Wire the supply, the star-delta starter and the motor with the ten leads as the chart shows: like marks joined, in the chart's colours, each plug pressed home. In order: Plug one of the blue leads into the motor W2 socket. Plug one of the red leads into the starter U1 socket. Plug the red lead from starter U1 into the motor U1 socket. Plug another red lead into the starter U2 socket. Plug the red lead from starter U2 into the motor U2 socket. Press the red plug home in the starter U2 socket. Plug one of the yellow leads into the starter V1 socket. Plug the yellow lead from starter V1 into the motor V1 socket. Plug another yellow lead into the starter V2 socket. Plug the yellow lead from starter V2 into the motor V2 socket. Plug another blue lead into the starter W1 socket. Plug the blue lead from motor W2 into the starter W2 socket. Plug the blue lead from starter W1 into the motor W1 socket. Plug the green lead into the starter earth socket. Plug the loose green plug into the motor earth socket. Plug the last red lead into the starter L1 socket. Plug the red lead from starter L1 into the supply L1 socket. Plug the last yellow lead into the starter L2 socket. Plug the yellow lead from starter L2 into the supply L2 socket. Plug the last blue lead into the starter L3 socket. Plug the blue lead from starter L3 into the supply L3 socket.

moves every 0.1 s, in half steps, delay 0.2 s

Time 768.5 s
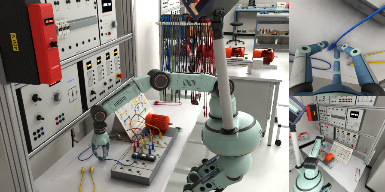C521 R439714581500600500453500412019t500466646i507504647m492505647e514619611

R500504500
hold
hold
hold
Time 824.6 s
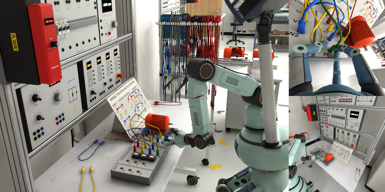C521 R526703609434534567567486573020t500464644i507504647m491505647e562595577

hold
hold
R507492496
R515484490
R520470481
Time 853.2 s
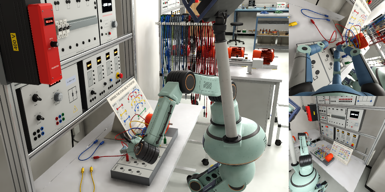C521 R480680554469538587590482540019t500466646i507504647m491505646e537603556

B496529500
B496532500
B495533501
B495534501
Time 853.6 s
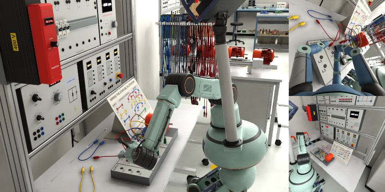C521 R478680544469538587590482540019t500466646i507504647m491505646e535603546

B495535500
B495534500
B496532500
B496529500
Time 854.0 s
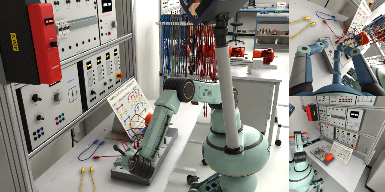C521 R475680527469538587590482540019t500466646i507504647m491505646e531603527

B497525500
B497519500
B498514500
B499509500
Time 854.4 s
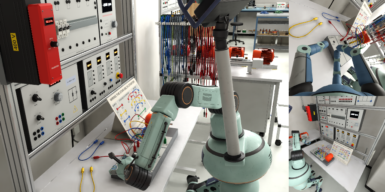C521 R472680514469537587590482540019t500466646i507504647m491505646e529603516

hold
hold
hold
hold
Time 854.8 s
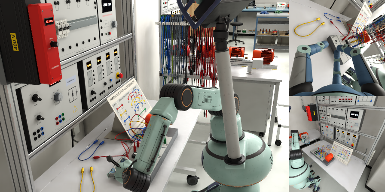C521 R471680511469537587590482540019t500466646i507504647m491505646e529603514

hold
R491492522492512506500
R481482549481524513500
R471474575471538519500
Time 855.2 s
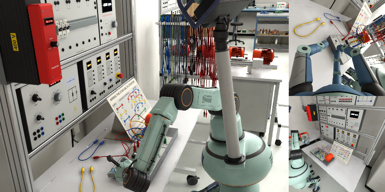C521 R471680512469537587590482540019t500466646i507504647m491505646e529603514

R464472592466548523500
R461474597465554527500
R461478597465558527500
R461484595467558528500
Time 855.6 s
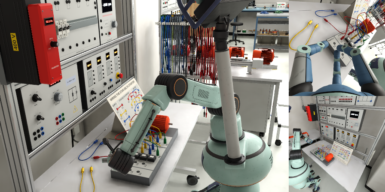C521 R466676527486551585599500516019t500466646i507504647m491505646e523595526

R462488593471558527500
R460494592471560527500
R456500591471560527500
R455512589474560526500
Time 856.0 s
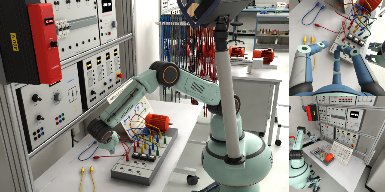C521 R457672549511573567591520463019t500466646i507504647m491505646e516587549

R453524586476562526500
R449540579476562524500
R447556574474562524500
R445570565473560521500
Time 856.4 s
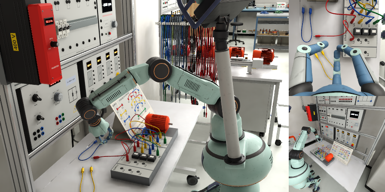C521 R447677568521588543559524423019t500466646i507504647m491505646e510591564

R446580557473560521500
R447586551471562519500
R451588546472560517500
R467572532480542513500
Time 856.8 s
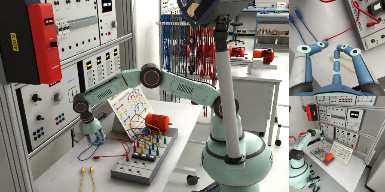C521 R434693580521597514514511402019t500466646i507504647m491505646e502606578

R485552516489522507500
R494526505496508505500
R498510499
hold
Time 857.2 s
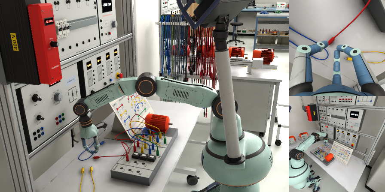C521 R428706586516599497487499401019t500466646i507504647m491505646e500615584

R500502500
hold
hold
R512518503500506500500
R521538506500510500500
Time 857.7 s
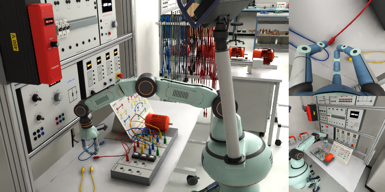C521 R428707586515599496486498401019t500466646i507504647m491505646e500615584

R515540505500508500500
R506530502
R500522500
R500514500
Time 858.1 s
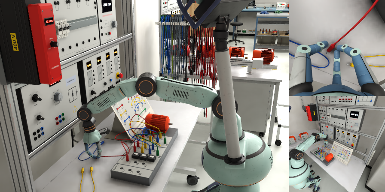C521 R431715587514599495481498402019t500466646i507504647m491505646e500615585

hold
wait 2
Rt500504500i496498500m504498500
hold
Rt500504500m504498500
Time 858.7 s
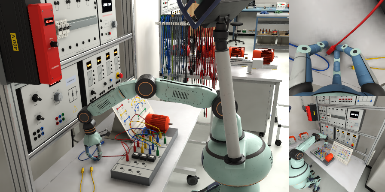C521 R431716587514599495481498402019t500466646i507504647m491505646e500616585

Rt500504500m504498499
Rt500504500m504498499
Rt500504500
Rt500505500
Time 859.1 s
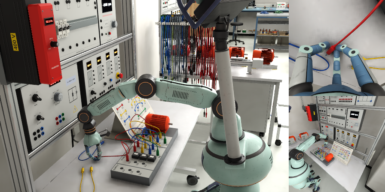C521 R431716587514599495481498402013t500471646i506502648m493504647e500616585

Rt500504500
Rt500505500
Rt500501499i494498497m505498497
R500504500t500502499i492497496m507497496
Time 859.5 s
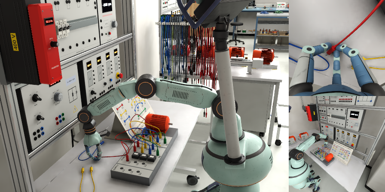C521 R431716587514599495481498402010t500476646i506502648m493503648e500616585

R500508500t500503499m508496496
R500510500i492497496
R500510500
R502512501
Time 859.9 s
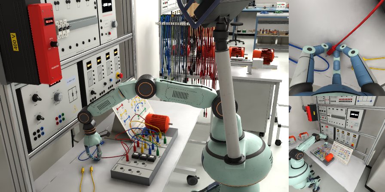C521 R431717587514599495481498402008t500477646i506501648m494503647e499617585

R502514501m506497497
R502516501
hold
R502516501499500498500
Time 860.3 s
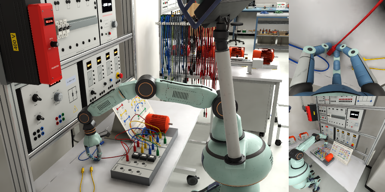C521 R431717587514599495481498402008t500477646i506501648m495503647e499617585

hold
hold
R502514499
R502512499t500506497i487495493m509494495
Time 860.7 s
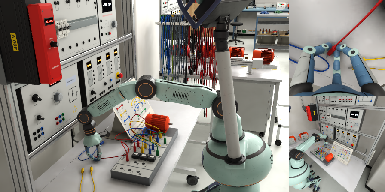C521 R431717587514599495481498402007t500477646i506501648m495503647e499618585

Rt500510496i482492490m514491492
Rt500512495i480491488m516490490
R504508501m516491490
R504504501
R504502501m517491489
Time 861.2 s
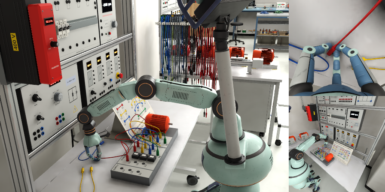C521 R431717586514599495481498402006t500478646i506500648m495502647e499618585

R502498501
R500492500
R500484500
R500476500
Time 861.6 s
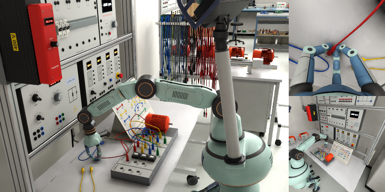C521 R431717587515599495481498402006t500478646i505500648m495502647e499617585

R500470500
R500468500
R500470500
R500482500
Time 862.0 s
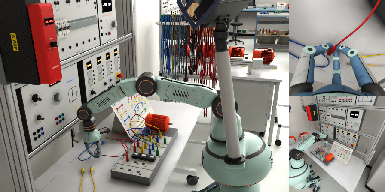C521 R431710587515599495481498402006t500478646i505500648m495502647e501613585

hold
R500500500
hold
R500496500t500513494i479491485m520490486
R502476499506494500500t500517492i475488481m524488482
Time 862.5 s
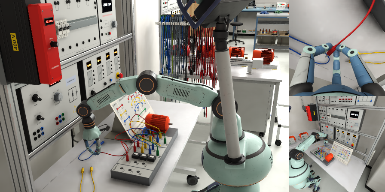C521 R431708587515599495481498402006t500478646i505500648m495502647e501612585

R502450499513484500500i474488480m525487481
R505420497526466497500
R510398495541450496500
R514390489548444493500
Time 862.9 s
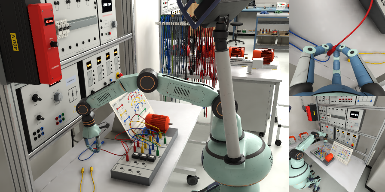C521 R431703587515599500486502401005t500479645i505500648m495502647e502608583

R519390487550444492500
R527396481552444488500
R533404472552444486500
R540414464553444484500
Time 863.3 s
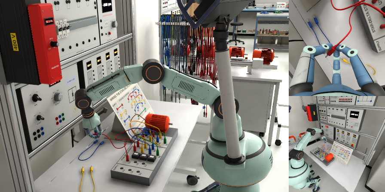C521 R434680586511592537525534409005t500479645i505500648m495502647e508593572

R546426459551446482500
R551438455550446479500
R552452451550446479500
R553474449549448477500
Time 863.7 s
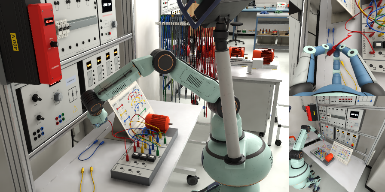C521 R443658579493568573565559452005t500479645i505500648m495502647e522576559

R553496447547448476500
R549516448545448476500
R546530451545448474500
R540542456547450474500
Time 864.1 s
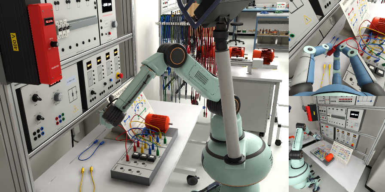C521 R455653568468541586584554505005t500479645i505500648m495502647e529572551

R537550459547450474500
R534558462545448474500
R533564468543446473500
R528574475543446473500
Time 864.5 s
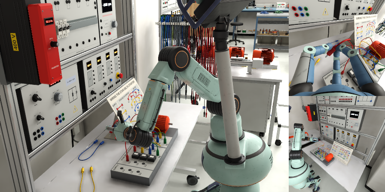C521 R463662558441520578580528553005t500479645i505500648m495502647e528577542

R523586480542448473500
R517600486535452475500
R511602491525460478500
R506580495514476488500
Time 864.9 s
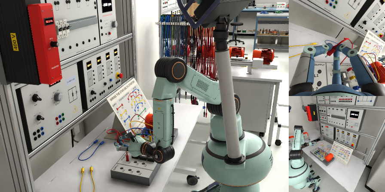C521 R468679552417512554553491584005t500479645i505500648m495502647e521590535

R502554501
R500528500
hold
hold
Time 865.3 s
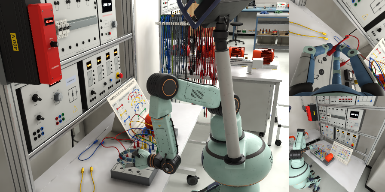C521 R469695551411514543539480590005t500479645i505500648m495502647e515601533

hold
hold
R498508508
R498514514
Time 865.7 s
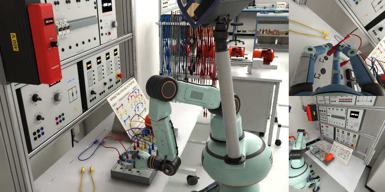C521 R469695551411514543540480590005t500479645i505500648m495502647e515601533

R496512513
R496508507
R497506503
R497504503
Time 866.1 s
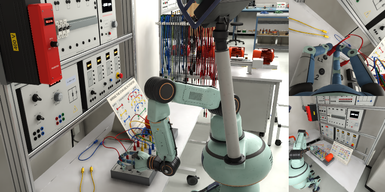C521 R468698553411514543540480590005t500479645i505500648m495502647e514603534

R499504502
hold
R500502500
R500502500
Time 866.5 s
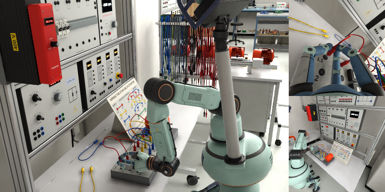C521 R468699554411514543540480590005t500479645i505500648m495502647e513604535

hold
hold
R500502500t500519491i471486476m528485477
R502504499t500523488i468484471m531483472
R504504499i467484470
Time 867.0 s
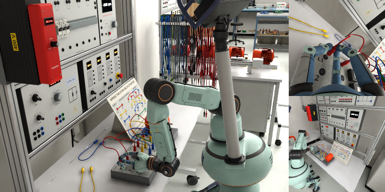C521 R468699554411514543540480590005t500479645i505500648m495502647e513605535

R504502499
R505504497499500498500
R505506497499500496500
R507504498499500496500
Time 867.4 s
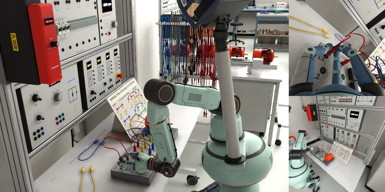C521 R468700553411514543539480590005t500479645i505500647m495502647e513605534

R507504498497500495500m531483472
R502504499495500490500
R500504500494500486500
R500502500495500490500
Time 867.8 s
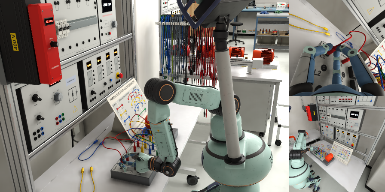C521 R469700553411518542539480590005t500479645i505500647m495502647e513604534

hold
hold
hold
R500500500t500527485i463481464m535480465
R499500502t500528484i462481462m536480463
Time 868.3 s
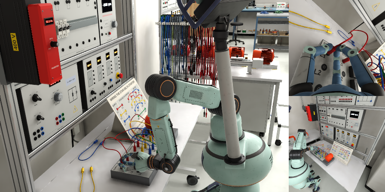C521 R469701553412524542538481590005t500479645i505500647m495502647e514601535

R499502502i462481461
R502504501499500498500
R500508500497500491500
R499510502492500483500
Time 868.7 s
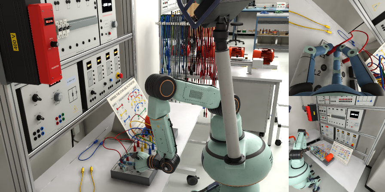C521 R469701553412524542538481590004t500480645i505500647m495502647e514601536

R499514502494500486500
R500518500
hold
hold
